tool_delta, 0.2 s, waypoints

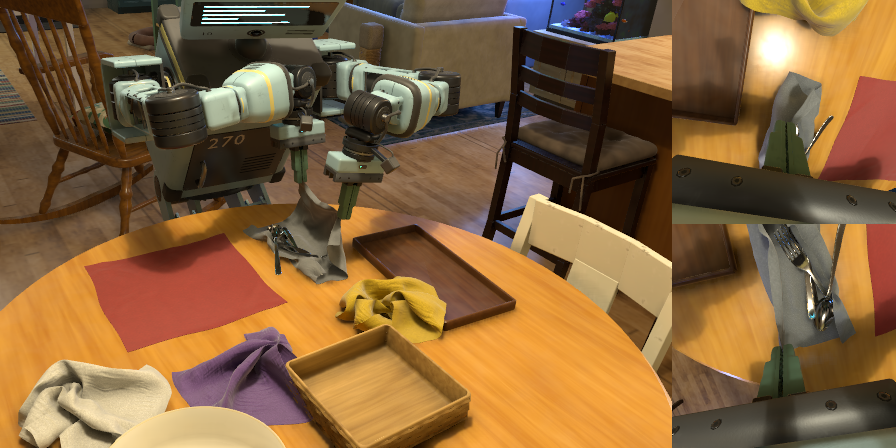R -50 595 1345, 9 98 -16, -86 0 -50, 2. L 47 597 1185, -16 98 -10, -85 -19 -49, 0. Base. Camera 717, 2 47 88, 100 -5 0

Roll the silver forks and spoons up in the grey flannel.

R497475513500500500501 L500476504487500500499 B500500500
